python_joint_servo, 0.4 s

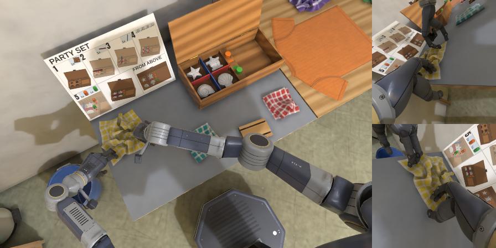R joints -31 76 -54 22 41 -62 22, 592 212 22, -13 -7 -99, 87 48 -14, 29, tips 15 24 124, 23 69 125, 7 69 125, -10 40 66, -21 39 59. L joints 53 66 -61 36 106 -81 -89, 583 390 10, 14 -23 -96, -48 83 -27, 60, tips 15 -10 124, 24 -84 126, 7 -84 125, -10 -40 66, -22 -39 59. Torso joints 483. Base. Camera 303 173 946, 29 -14 -95, -47 -88 -1
right.servo_j([-0.534, 1.320, -0.947, 0.384, 0.721, -1.080, 0.386])
right.gripper.move(0.029)
right.move_thumb(0.015, 0.024, 0.124)
right.move_index(0.023, 0.069, 0.125)
right.move_middle(0.007, 0.069, 0.125)
right.move_ring(-0.010, 0.040, 0.066)
right.move_little(-0.021, 0.039, 0.059)
left.servo_j([0.930, 1.148, -1.061, 0.624, 1.842, -1.417, -1.554])
left.gripper.move(0.060)
left.move_thumb(0.015, -0.010, 0.124)
left.move_index(0.024, -0.084, 0.126)
left.move_middle(0.007, -0.084, 0.125)
left.move_ring(-0.010, -0.040, 0.066)
left.move_little(-0.022, -0.039, 0.059)
torso.move(0.483)
base.move(0.000, 0.000, 0.000)

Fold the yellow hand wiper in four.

right.servo_j([-0.542, 1.314, -0.945, 0.365, 0.720, -1.060, 0.380])
right.gripper.move(0.030)
right.move_thumb(0.015, 0.025, 0.124)
left.servo_j([0.922, 1.143, -1.057, 0.602, 1.839, -1.414, -1.573])
left.move_ring(-0.010, -0.040, 0.067)
left.move_little(-0.021, -0.039, 0.059)
